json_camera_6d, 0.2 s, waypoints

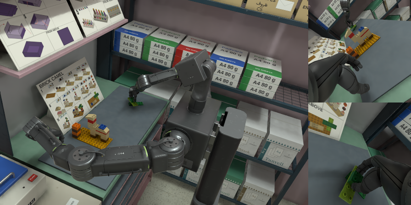R -135 -26 1715, -15 82 55, -45 -55 71, 27, tips 12 20 104, 20 59 106, 6 59 106, -8 36 47, -18 35 43. L -452 202 1243, -15 82 55, -37 47 -80, 44, tips 12 -11 104, 20 -67 105, 5 -67 105, -8 -34 55, -18 -32 49. Base. Camera 1024, 14 -82 -56
{"right": {"position": [-0.135, -0.026, 1.715], "rotation": [-0.882, 0.143, -0.449, -0.448, -0.549, 0.706], "gripper": 0.027, "thumb": [0.012, 0.020, 0.104], "index": [0.020, 0.059, 0.106], "middle": [0.006, 0.059, 0.106], "ring": [-0.008, 0.036, 0.047], "little": [-0.018, 0.035, 0.043]}, "left": {"position": [-0.452, 0.202, 1.243], "rotation": [0.917, 0.322, -0.234, -0.370, 0.473, -0.800], "gripper": 0.044, "thumb": [0.012, -0.011, 0.104], "index": [0.020, -0.067, 0.105], "middle": [0.005, -0.067, 0.105], "ring": [-0.008, -0.034, 0.055], "little": [-0.018, -0.032, 0.049]}, "base": [0.000, 0.000, 0.000]}

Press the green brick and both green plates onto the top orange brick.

{"right": {"position": [-0.118, -0.031, 1.740], "rotation": [-0.948, 0.050, -0.315, -0.286, -0.570, 0.770], "gripper": 0.011, "thumb": [0.014, 0.038, 0.099], "index": [0.019, 0.047, 0.103], "middle": [0.005, 0.052, 0.103], "ring": [-0.008, 0.036, 0.047], "little": [-0.018, 0.034, 0.044]}, "left": {"position": [-0.452, 0.202, 1.243], "rotation": [0.917, 0.322, -0.234, -0.370, 0.473, -0.799], "gripper": 0.044, "thumb": [0.012, -0.010, 0.104], "index": [0.020, -0.067, 0.105], "middle": [0.005, -0.068, 0.105], "ring": [-0.008, -0.034, 0.055], "little": [-0.018, -0.032, 0.050]}, "base": [0.000, 0.000, 0.000]}
